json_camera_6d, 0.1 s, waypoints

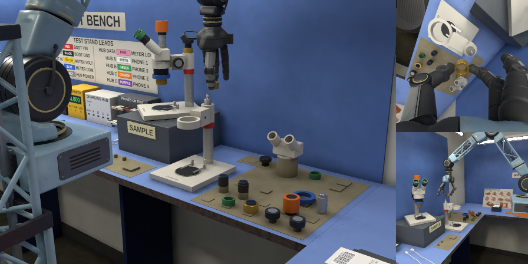R 48 -166 1535, 1 94 33, 19 -32 93, 29, tips 0 -28 175, 30 94 176, 0 24 177, -30 95 176. Base. Camera 599, -2 -96 -29
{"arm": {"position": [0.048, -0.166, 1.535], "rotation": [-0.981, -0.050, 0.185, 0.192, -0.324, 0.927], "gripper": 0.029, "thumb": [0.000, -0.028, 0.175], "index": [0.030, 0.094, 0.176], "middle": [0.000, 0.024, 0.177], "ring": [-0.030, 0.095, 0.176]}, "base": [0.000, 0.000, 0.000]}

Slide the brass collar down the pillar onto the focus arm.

{"arm": {"position": [0.037, -0.164, 1.552], "rotation": [-0.982, -0.042, 0.183, 0.186, -0.325, 0.927], "gripper": 0.015, "thumb": [0.000, -0.004, 0.165], "index": [0.030, 0.095, 0.176], "middle": [0.000, -0.013, 0.159], "ring": [-0.030, 0.096, 0.176]}, "base": [0.000, 0.000, 0.001]}
